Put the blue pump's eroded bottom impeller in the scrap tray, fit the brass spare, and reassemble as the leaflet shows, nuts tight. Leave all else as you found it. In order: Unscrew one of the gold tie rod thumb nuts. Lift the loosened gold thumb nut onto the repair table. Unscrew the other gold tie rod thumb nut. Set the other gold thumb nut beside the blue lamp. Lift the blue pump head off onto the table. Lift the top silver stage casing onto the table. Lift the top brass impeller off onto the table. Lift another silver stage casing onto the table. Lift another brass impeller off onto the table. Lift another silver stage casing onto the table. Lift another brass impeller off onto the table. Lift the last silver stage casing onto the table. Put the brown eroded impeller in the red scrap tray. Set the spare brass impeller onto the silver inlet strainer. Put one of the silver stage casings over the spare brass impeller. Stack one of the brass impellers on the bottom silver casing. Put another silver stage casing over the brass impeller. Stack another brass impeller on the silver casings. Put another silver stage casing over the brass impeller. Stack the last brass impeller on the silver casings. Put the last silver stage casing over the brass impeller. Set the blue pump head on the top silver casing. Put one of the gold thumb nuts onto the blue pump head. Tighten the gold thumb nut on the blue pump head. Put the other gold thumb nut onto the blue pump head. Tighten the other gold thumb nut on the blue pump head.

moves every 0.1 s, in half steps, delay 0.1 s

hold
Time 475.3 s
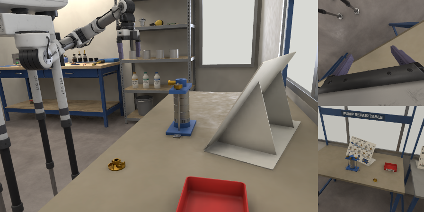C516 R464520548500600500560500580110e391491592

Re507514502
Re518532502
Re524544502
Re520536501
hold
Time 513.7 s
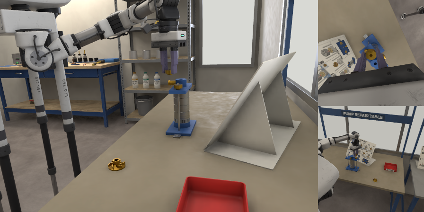C516 R506529442500600500437500577028e459481519

R454526417500586500500e525526457
R456530422500586500500e524528455
R460536427500586500500e520526456
R462542433500586500500
R466548438500586500500
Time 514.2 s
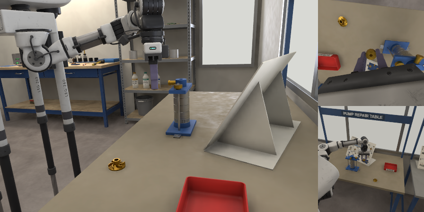C516 R494538421500600501514499599028e465489507

R468554443498586501500e517542464
R473562450498586501500e513540467
R476568458499586498500e512540468
R480576463499586498500e510546471
R484584469499588498500e509548473
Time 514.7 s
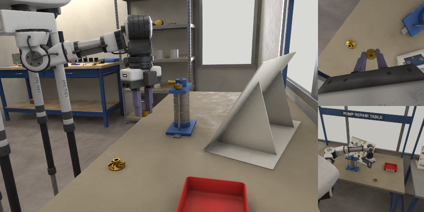C516 R486556408500600500582500557028e469501497

R487592477500586500500e506552483
R492590484500576500500e503548490
R497582492499558498500e502542495
R499562498499536498500e500532500
R498538501e500518500
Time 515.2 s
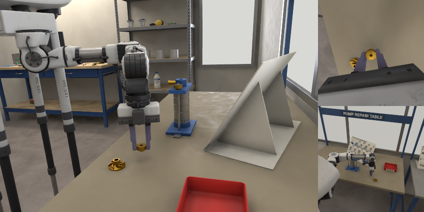C516 R484579404500600500600500499028e470512494

R498524501500504500516
hold
hold
hold
hold
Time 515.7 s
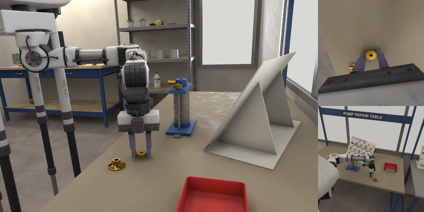C516 R484582404500600500600500497044e470514494

hold
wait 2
R501468502500510500500
R503434501500524500492
R505410507500548500500e498452507
R509402512500568500500e497450510
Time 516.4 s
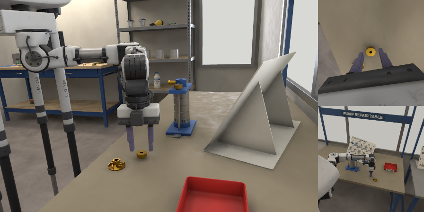C516 R484572405500600500599500484044e470508495

R515398522500580500500e495454517
R521402533500586500500e494460524
R529412543500588500500e493464526
R536422551502588499500e491472533
R543434559502590499500e492482535
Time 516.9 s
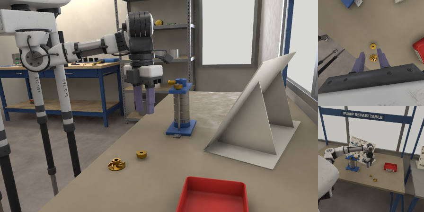C516 R490546413500600500559500419036e468498502

R548444567500590500500e491488540
R554456576500588500500e489492545
R558466581500586500500e483474547
R560476582500584500500e481470546
R560482582501578497500
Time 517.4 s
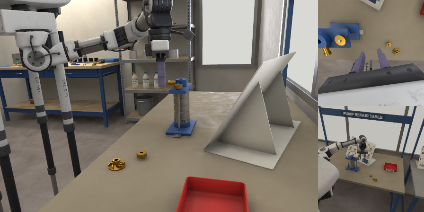C516 R505533433499600500480500402036e465492514

R550492571501562497500
R537498554500544500500
R521500528500524500500
R507500508
hold
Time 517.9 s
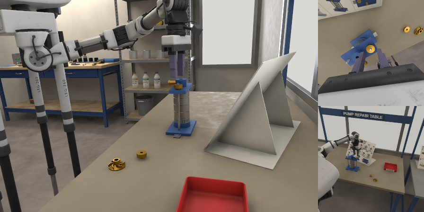C516 R515531447500600500441500419036e463494519

hold
R500512500500506500500
R500526500500512500500e498508507
R500532500500512500500
R500530500500512500500
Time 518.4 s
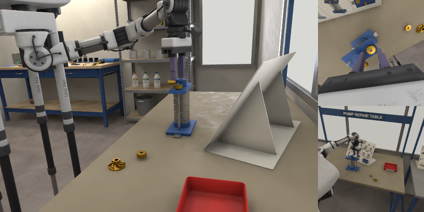C516 R515535447500600500436500423036e463496519

R500530500500512500500
R500528500500512500500
R500516500
hold
hold
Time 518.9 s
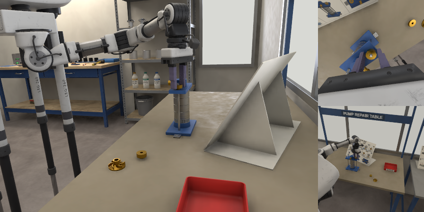C516 R515541447500600500430500429036e464499520

R500500500500500500483
hold
hold
hold
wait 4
R500500500500454500500e497492503
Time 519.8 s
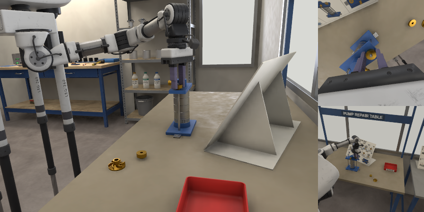C516 R515541447500600500430500429029e464499520

R500500500500408500500
R500500500501392502500e499490498
R500500500501390502500
R500500500500388500500e499488498
R500500500500390500500
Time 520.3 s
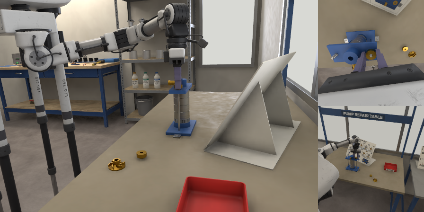C516 R515541447500600500508500400029e463497520

R499500498500390500500e496488501
R499500498500390500500
R499500498498390501500e496484501
R499500498498390501500
R499500498500390500500e497486499
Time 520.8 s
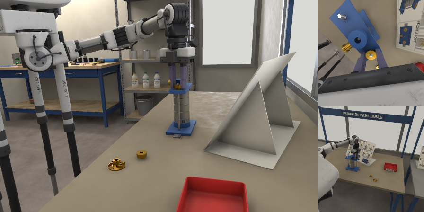C516 R515541447500600500590500457029e462493520

R499500498500390500500
R499500498498388501500e497484499
R499500498498388501500
R499500498499390503500e497482497
R501500497499390503500
